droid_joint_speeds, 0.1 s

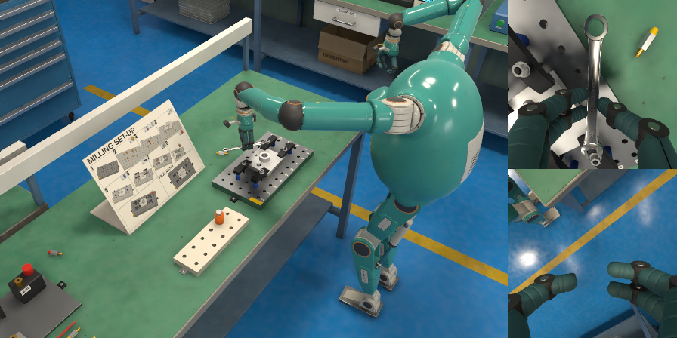R joints 44 111 -45 132 101 -71 72, 284 -392 152, 1 1 -100, 82 -57 1, 30, tips 0 -24 130, 12 23 131, -12 23 130. L joints 85 63 -87 75 -82 78 -7, 531 339 90, -4 3 -100, 81 -58 -5, 8, tips 0 13 145, 12 -12 147, -12 -12 146. Torso joints 488. Base. Camera -357 1583 1311, 42 -62 -66, -82 -57 1

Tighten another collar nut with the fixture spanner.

[0.00, 0.00, 0.00, 0.00, 0.00, 0.00, 0.00, 0.76, 0.000, 0.000, 0.000, 0.000, 0.000, 0.000, 0.000, 0.000, 0.000, 0.00, 0.00, 0.00, 0.07, -0.01, -0.01, 0.07, 1.00, 0.000, 0.000, 0.000, 0.000, 0.000, 0.000, 0.000, 0.000, 0.000, 0.000, 0.000, 0.000, 0.00]
